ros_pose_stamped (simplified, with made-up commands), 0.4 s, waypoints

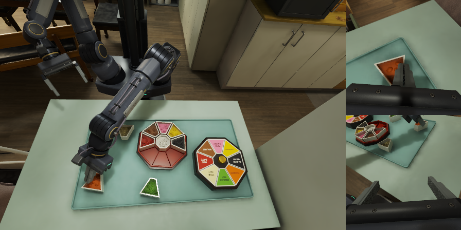R 340 -232 911, 58 45 -68, 56 -82 -7, 110. L 699 -122 825, 52 -35 -78, -57 -82 0, 2. Base. Camera 841 103 1479, -53 13 -84, 7 99 10
right_pose: {position: {x: 0.3400, y: -0.2316, z: 0.9114}, orientation: {x: -0.879, y: -0.257, z: -0.372, w: 0.150}}
right_gripper: {position: 0.1100}
left_pose: {position: {x: 0.6991, y: -0.1219, z: 0.8253}, orientation: {x: 0.901, y: -0.280, z: 0.317, w: 0.097}}
left_gripper: {position: 0.0016}
base: {forward: 0.0000, left: 0.0000, turn_left: 0.000}

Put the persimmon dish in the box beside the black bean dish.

right_pose: {position: {x: 0.3400, y: -0.2316, z: 0.9113}, orientation: {x: -0.879, y: -0.258, z: -0.372, w: 0.149}}
left_pose: {position: {x: 0.6985, y: -0.1169, z: 0.8606}, orientation: {x: 0.901, y: -0.280, z: 0.318, w: 0.097}}
left_gripper: {position: 0.0000}
base: {forward: -0.0001, left: -0.0001, turn_left: 0.000}
